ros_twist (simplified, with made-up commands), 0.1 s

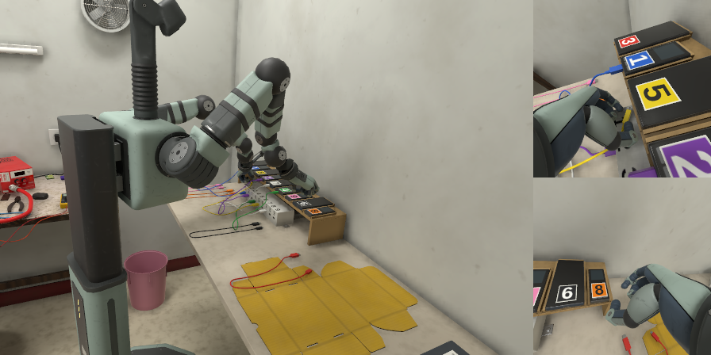R 524 -198 201, 40 29 -87, 57 -82 -1, 14, tips 14 21 91, 14 59 92, 6 36 62, -8 33 55. L 655 233 73, 49 -21 -85, -1 -97 23, 13, tips 14 -22 91, 14 -58 92, 5 -37 63, -8 -34 56. Base. Camera -349 -921 647, 65 68 -33, 74 -67 8

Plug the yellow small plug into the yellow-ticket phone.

right_twist: {linear: {x: 0.000, y: 0.000, z: 0.000}, angular: {x: 0.00, y: 0.00, z: 0.00}}
right_gripper: {position: 0.014}
right_thumb: {thumb_x: 0.000, thumb_y: 0.000, thumb_z: 0.000}
right_index: {index_x: 0.000, index_y: 0.000, index_z: 0.000}
right_middle: {middle_x: 0.000, middle_y: 0.000, middle_z: 0.000}
right_ring: {ring_x: 0.000, ring_y: 0.000, ring_z: 0.000}
left_twist: {linear: {x: -0.003, y: -0.004, z: -0.027}, angular: {x: 0.00, y: 0.00, z: 0.00}}
left_gripper: {position: 0.013}
left_thumb: {thumb_x: 0.000, thumb_y: 0.000, thumb_z: 0.000}
left_index: {index_x: 0.000, index_y: 0.000, index_z: 0.000}
left_middle: {middle_x: 0.000, middle_y: 0.000, middle_z: 0.000}
left_ring: {ring_x: 0.000, ring_y: 0.000, ring_z: 0.000}
cmd_vel: {linear: {x: 0.000, y: 0.000}, angular: {z: 0.00}}
